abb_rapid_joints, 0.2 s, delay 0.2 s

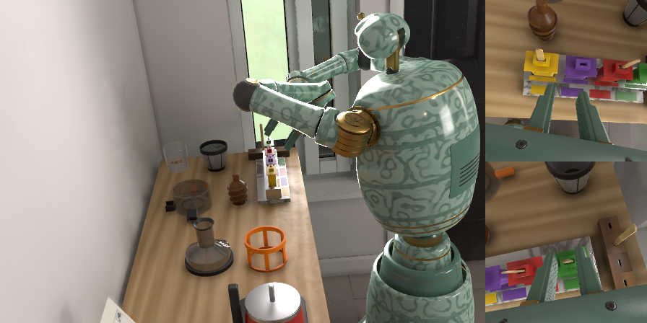R joints 106 18 -97 92 -126 64 21, 602 40 154, 42 39 -82, 69 -72 1, 23. L joints 122 21 -105 131 -144 124 101, 432 123 178, 45 33 -83, 59 -81 0, 27. Torso joints 225. Base. Camera -739 1445 1040, 65 -61 -46, -72 -69 -10
T_ROB_R: MoveAbsJ [106.4,17.6,-97.4,92.0,-125.5,64.0,20.6], vmax, fine, tool0;
T_ROB_R: g_MoveTo 23.2;
T_ROB_L: MoveAbsJ [122.5,21.3,-105.1,131.3,-144.4,123.8,100.8], vmax, fine, tool0;
T_ROB_L: g_MoveTo 27.2;
Set_torso [225.4];
Set_base [0.0,0.0,0.0];

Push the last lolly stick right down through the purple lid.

T_ROB_R: MoveAbsJ [109.4,28.0,-95.9,101.2,-123.7,65.3,18.1], vmax, fine, tool0;
T_ROB_L: MoveAbsJ [125.4,25.4,-103.2,129.6,-143.2,113.6,85.1], vmax, fine, tool0;
